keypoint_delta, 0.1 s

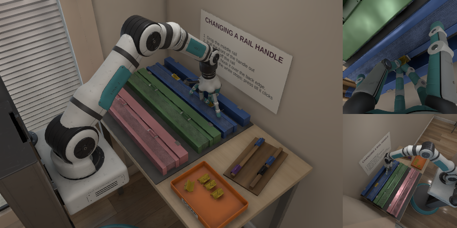R 147 922 1068, 7 100 5, 80 -9 59, 0, tips 0 -8 147, 96 -31 142, 6 6 147, -4 5 149, -100 -33 140. Base. Camera 942, -2 68 73, 100 3 0

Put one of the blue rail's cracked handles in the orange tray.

R499492499468504478532497524t501533471i500500500m480474473r522467469l500500501 B500500500
